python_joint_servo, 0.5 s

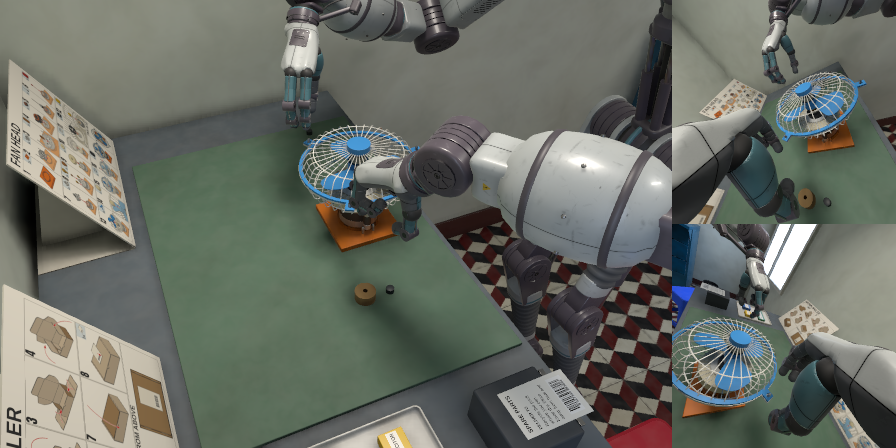R joints 28 39 -5 113 70 -80 -27, 611 -257 220, 8 14 -99, 59 79 16, 59, tips 22 18 153, 34 97 154, 9 98 154. L joints 78 52 -82 112 78 -44 -9, 603 68 186, 4 -7 -100, -39 92 -8, 33, tips 24 -23 136, 22 -98 148, 8 -55 93. Torso joints 550. Base. Camera 943 701 844, -28 -68 -68, -92 40 -2
right.servo_j([0.496, 0.680, -0.093, 1.968, 1.227, -1.397, -0.474])
right.gripper.move(0.059)
right.move_thumb(0.022, 0.018, 0.153)
right.move_index(0.034, 0.097, 0.154)
right.move_middle(0.009, 0.098, 0.154)
left.servo_j([1.363, 0.899, -1.433, 1.961, 1.370, -0.775, -0.155])
left.gripper.move(0.033)
left.move_thumb(0.024, -0.023, 0.136)
left.move_index(0.022, -0.098, 0.148)
left.move_middle(0.008, -0.055, 0.093)
torso.move(0.550)
base.move(0.000, 0.000, 0.000)

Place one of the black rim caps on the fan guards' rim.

right.servo_j([0.388, 0.665, -0.039, 1.910, 1.166, -1.260, -0.512])
right.move_index(0.034, 0.098, 0.154)
left.servo_j([1.369, 0.890, -1.447, 1.927, 1.508, -0.862, -0.389])
left.gripper.move(0.019)
left.move_thumb(0.024, -0.030, 0.134)
left.move_index(0.025, -0.086, 0.135)
